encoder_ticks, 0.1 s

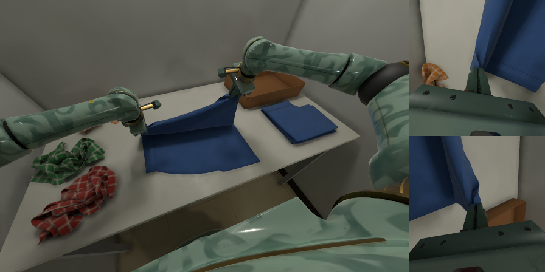R joints 93 58 -86 102 93 -85 -19, 579 -313 202, 45 0 -89, 89 1 45, 4. L joints 90 22 -96 88 82 -84 7, 599 79 120, 45 -1 -89, -89 1 -45, 4. Torso joints 319. Base. Head -20 52. Camera 145 -26 548, 58 -21 -78, -34 -94 0
3110,2712,1071,3213,3109,1081,1830,4,3077,2298,952,3048,2980,1096,2126,4,319,0,0,2048,1819,2635

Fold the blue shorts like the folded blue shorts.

3067,2760,1065,3293,3029,1132,1857,5,3063,2313,936,3102,2923,1095,2178,0,319,0,0,2048,1819,2635
